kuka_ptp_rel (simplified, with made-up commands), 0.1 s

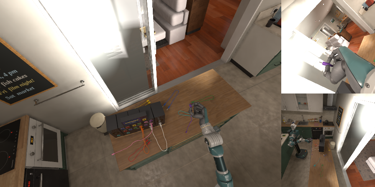R joints 105 60 -70 67 -95 31 -90, 722 -389 1455, 72 69 4, 69 -72 -1, 1, tips 18 34 106, 19 55 109, 6 45 63, -11 43 56, -22 42 51. Torso joints 709. Base. Camera 400 -138 2213, 54 4 -84, -14 -98 -14

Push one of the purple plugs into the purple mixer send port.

PTP_REL {A1 0.30, A2 -0.99, A3 -0.28, A4 -0.79, A5 -1.20, A6 -0.04, A7 1.02}
GRIP(0.1)
